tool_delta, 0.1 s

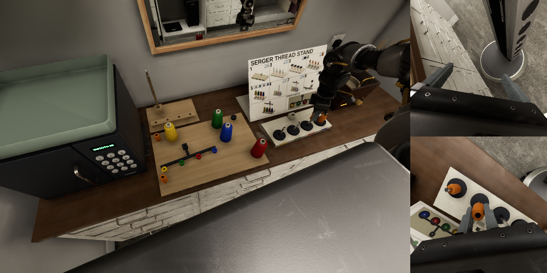R 507 616 512, 16 98 -7, -41 0 -91, 24. L -214 711 -78, 65 75 17, -39 51 -77, 110. Base. Head -22 57. Camera 1620, 0 84 54, 100 0 0

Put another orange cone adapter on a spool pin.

R498500510500500500476 L500500500 B500500500 E501500
